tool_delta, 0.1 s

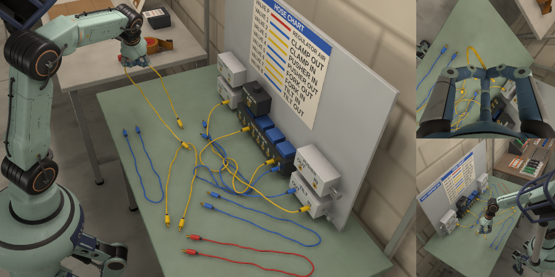R -263 820 1245, -4 91 42, 84 -19 51, 1, tips 0 -7 134, 8 5 134, -8 4 133. Base. Camera 1105, 0 70 72, 100 0 0

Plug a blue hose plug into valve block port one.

R506502502500500500499t500504497i494496495m505498497
